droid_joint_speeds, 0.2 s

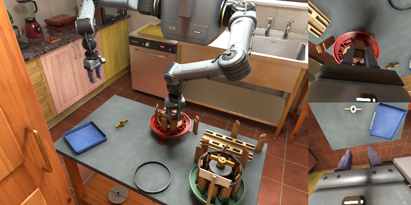R joints 108 82 -123 123 -75 -6 -142, 334 -416 1102, 0 0 -100, 100 2 0, 48. L joints 77 15 -117 112 -66 -23 42, 291 55 966, 0 1 -100, 60 -80 0, 33. Torso joints 775. Base. Camera 1162 419 1731, -71 -40 -58, -49 87 0

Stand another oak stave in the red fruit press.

[0.00, 0.00, 0.00, 0.00, 0.00, 0.00, 0.00, 0.49, 0.00, -0.01, 0.00, -0.01, 0.00, 0.01, 0.00, 0.49, 0.000, 0.000, 0.000, 0.00]
